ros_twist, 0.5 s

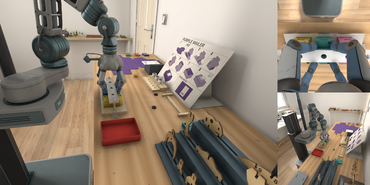R 399 24 870, 0 0 -100, 69 72 0, 57, tips 0 -38 157, 38 0 157, 0 38 157, -38 0 157. Base. Camera 357 -639 1186, 23 86 -46, 97 -23 5

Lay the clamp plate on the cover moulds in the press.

twist: {linear: {x: 0.001, y: 0.001, z: -0.007}, angular: {x: 0.00, y: 0.00, z: 0.00}}
gripper: {position: 0.042}
thumb: {thumb_x: 0.000, thumb_y: 0.000, thumb_z: 0.000}
index: {index_x: 0.009, index_y: 0.000, index_z: 0.004}
middle: {middle_x: 0.000, middle_y: 0.009, middle_z: 0.003}
ring: {ring_x: -0.007, ring_y: 0.000, ring_z: 0.003}
cmd_vel: {linear: {x: 0.000, y: 0.000}, angular: {z: 0.000}}
